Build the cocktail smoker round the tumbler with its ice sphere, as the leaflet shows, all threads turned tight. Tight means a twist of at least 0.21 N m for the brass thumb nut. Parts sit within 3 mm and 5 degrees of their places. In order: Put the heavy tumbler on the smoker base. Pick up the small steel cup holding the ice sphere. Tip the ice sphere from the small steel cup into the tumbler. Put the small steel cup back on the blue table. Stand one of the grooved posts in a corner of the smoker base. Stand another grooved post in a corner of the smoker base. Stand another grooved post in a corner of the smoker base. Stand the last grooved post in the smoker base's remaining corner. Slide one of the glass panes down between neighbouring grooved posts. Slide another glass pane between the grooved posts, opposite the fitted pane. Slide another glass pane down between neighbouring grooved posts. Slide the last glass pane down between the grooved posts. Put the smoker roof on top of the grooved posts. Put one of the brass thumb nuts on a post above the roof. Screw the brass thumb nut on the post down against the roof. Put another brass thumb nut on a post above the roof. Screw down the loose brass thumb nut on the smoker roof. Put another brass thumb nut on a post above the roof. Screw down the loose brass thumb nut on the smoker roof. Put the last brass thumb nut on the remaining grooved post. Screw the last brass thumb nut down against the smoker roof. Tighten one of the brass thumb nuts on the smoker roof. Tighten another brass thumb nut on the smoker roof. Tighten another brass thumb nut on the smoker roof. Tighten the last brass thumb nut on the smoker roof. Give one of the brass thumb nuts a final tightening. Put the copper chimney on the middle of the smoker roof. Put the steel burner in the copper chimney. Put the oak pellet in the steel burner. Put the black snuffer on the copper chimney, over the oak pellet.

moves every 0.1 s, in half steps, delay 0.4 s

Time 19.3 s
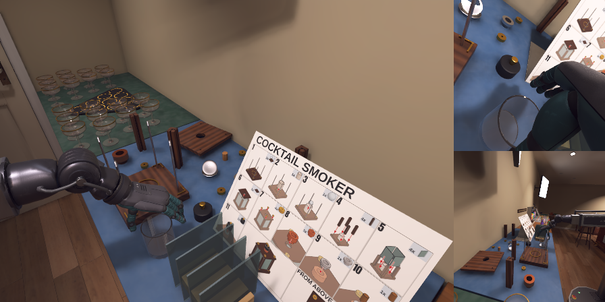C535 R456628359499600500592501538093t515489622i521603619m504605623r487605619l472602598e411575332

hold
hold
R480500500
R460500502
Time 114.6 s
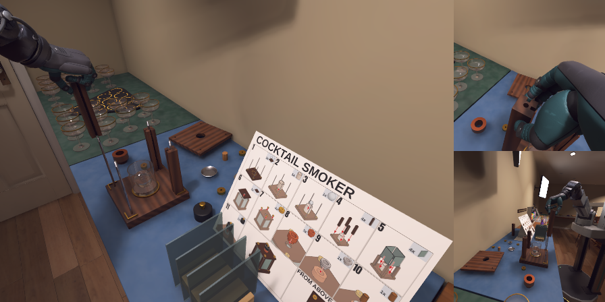C535 R407559408476590536570490571023t515529622i522568622m506565624r492528564l483531556e405525344

R506504499
R504504501t498524491
R503506500
R503508500
R503508500
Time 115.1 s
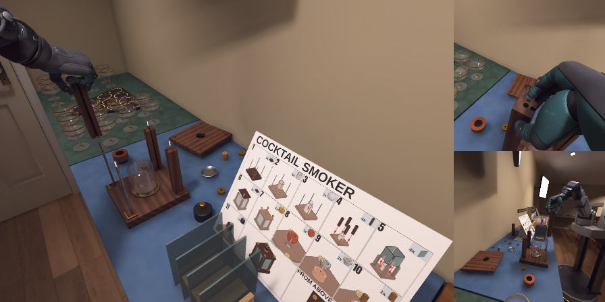C535 R408559408476590536570490571023t515529622i522568622m506565624r492528564l483531556e405525343

R506508502
R509508502
R512506501
R513504502
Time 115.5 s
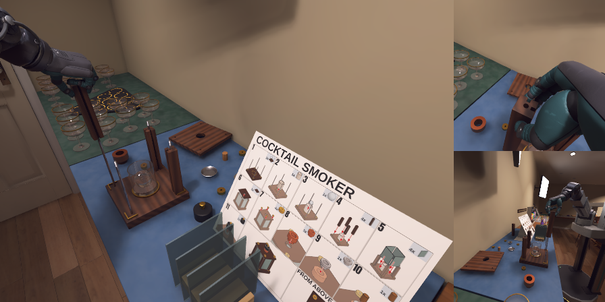C535 R407561408476590536570490571023t514529622i522568622m506565624r492528564l483531556e405527343

R512504501
R507506500
R504508501
R503508502
